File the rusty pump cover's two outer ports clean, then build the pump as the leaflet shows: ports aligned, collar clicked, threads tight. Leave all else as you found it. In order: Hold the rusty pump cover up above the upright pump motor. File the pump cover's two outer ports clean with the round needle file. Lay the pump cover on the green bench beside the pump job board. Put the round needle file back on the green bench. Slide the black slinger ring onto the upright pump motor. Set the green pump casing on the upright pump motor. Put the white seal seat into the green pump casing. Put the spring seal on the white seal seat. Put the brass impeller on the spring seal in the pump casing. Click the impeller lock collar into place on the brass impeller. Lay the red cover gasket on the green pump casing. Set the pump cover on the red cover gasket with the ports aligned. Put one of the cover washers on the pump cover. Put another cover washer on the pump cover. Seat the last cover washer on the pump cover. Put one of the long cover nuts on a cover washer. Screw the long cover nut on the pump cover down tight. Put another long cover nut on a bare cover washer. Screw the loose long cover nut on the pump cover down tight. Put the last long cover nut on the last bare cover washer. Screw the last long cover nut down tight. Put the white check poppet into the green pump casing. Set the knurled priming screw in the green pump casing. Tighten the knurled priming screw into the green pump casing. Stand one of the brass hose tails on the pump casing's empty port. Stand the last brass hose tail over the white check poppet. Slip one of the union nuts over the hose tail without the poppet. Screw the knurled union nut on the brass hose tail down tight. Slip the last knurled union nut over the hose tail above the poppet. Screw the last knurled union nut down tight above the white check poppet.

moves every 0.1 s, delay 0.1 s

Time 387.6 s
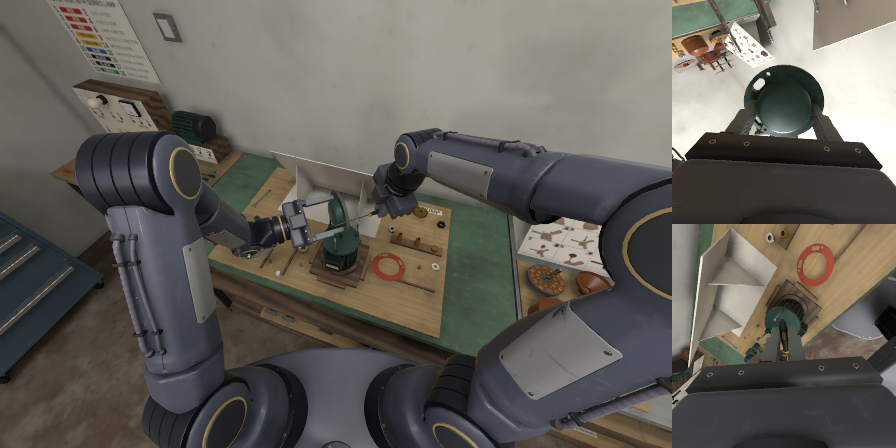C551 R526619357487596526533529410011e560532274 L502621358594501535470454584075e446548308 E500552

R477495490 L500498497492500496500
R506496499 L501499498492501497500
R531496509 L502499498492501497500
R519496509 L501498499493500497500
R488495501 L500498499492500496500
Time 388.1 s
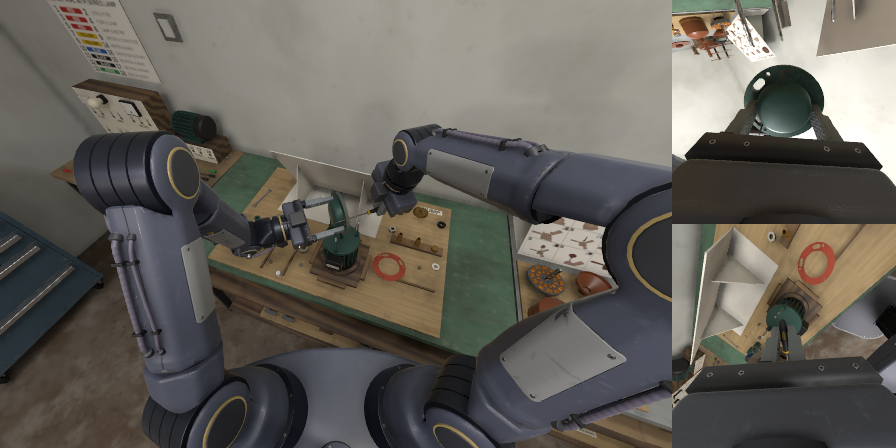C551 R527617358487596526533529410011e562532273 L502621358594501535467471590075e445548308 E500552

R472495493 L499498498492500496500
R476496491 L500498498492500496500
R506497499 L502498497492500497500
R531497510 L502499498493501497500
R519496510 L501499499493501497500
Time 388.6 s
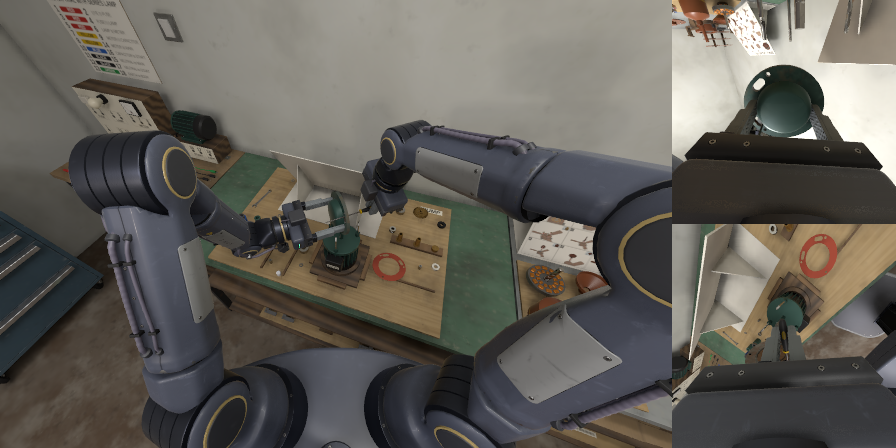C551 R527615358487596527533529410011e562532274 L503621358594501534466486593075e445548308 E500552

R489495502 L500499499492500497500
R472495494 L498498498492500496500
R476496491 L499498498492500496500
R505497500 L501498498493500497500
R530497510 L502498498492500497500e503499500
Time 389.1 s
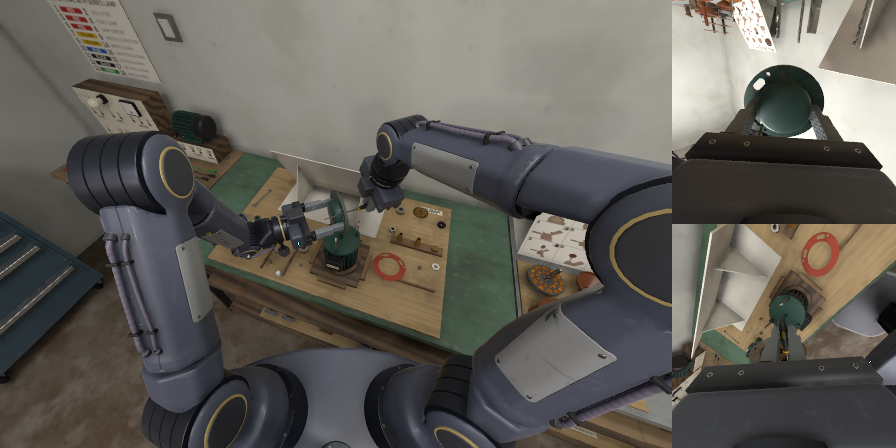C551 R522614358488595527533530410011e560532274 L502621358594500534466502594075e444548308 E500552

R519497510 L502498499492500497500
R489496502 L501499499492500497500
R472496494 L499499498492500497500
R475496492 L499499498492501497500
R504497500 L501498498493501497500
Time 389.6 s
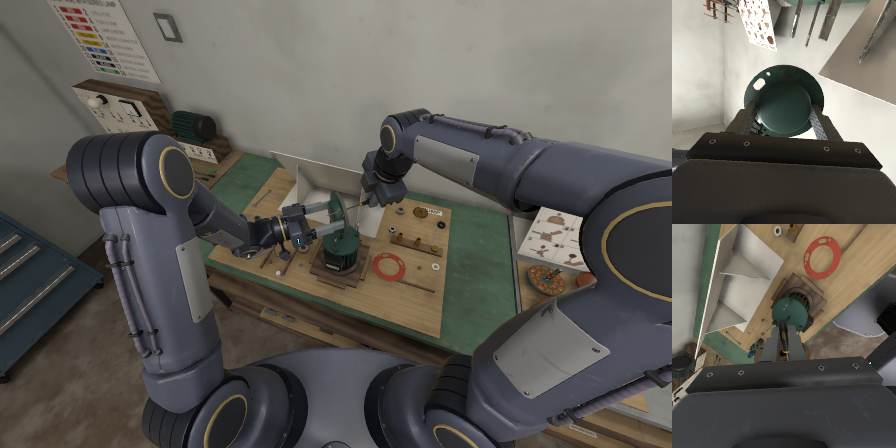C551 R520613359488596527533529410011e559532275 L502621358594501534466519592075e444548308 E500552

R530498511 L502498498493500496500
R518498510 L502498499492500497500
R489496503 L500499499492500497500
R471496495e485499501 L499498498492500496500
R475497492 L499498497492500496500
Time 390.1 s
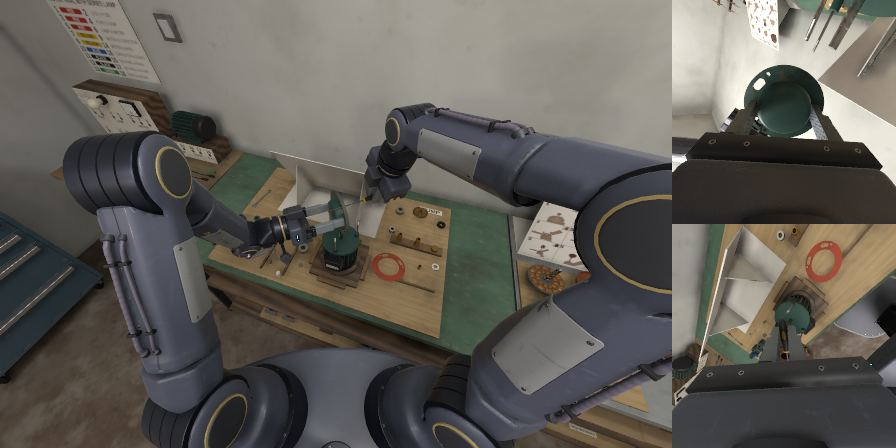C551 R521611361488596526533529410011e557533276 L502621358594500535467535588075e443548308 E500552

R505498501 L501499497492500497500
R531499511 L502499498493501497500
R519499511 L502498499493501497500
R489497503 L500498500492500497500
R471497495 L499498498492500496500
